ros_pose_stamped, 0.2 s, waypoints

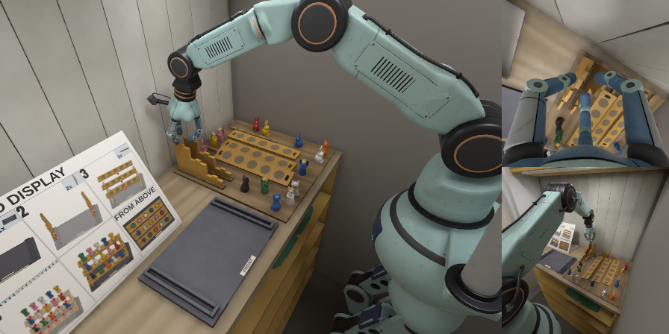R 699 81 157, 26 0 -97, -2 -100 0, 32, tips 0 -24 147, 21 12 147, -21 12 147. Base. Camera 118 630 643, 40 -67 -62, -86 -51 0
pose: {position: {x: 0.6990, y: 0.0806, z: 0.1568}, orientation: {x: 0.991, y: -0.008, z: 0.130, w: 0.001}}
gripper: {position: 0.0322}
thumb: {thumb_x: 0.0000, thumb_y: -0.0242, thumb_z: 0.1467}
index: {index_x: 0.0210, index_y: 0.0118, index_z: 0.1468}
middle: {middle_x: -0.0209, middle_y: 0.0119, middle_z: 0.1468}
base: {forward: 0.0000, left: 0.0000, turn_left: 0.000}

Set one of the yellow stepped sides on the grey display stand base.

pose: {position: {x: 0.6993, y: 0.0796, z: 0.1418}, orientation: {x: 0.991, y: -0.009, z: 0.130, w: 0.001}}
gripper: {position: 0.0327}
thumb: {thumb_x: 0.0000, thumb_y: -0.0243, thumb_z: 0.1467}
index: {index_x: 0.0213, index_y: 0.0119, index_z: 0.1469}
middle: {middle_x: -0.0213, middle_y: 0.0120, middle_z: 0.1469}
base: {forward: -0.0001, left: 0.0000, turn_left: 0.000}
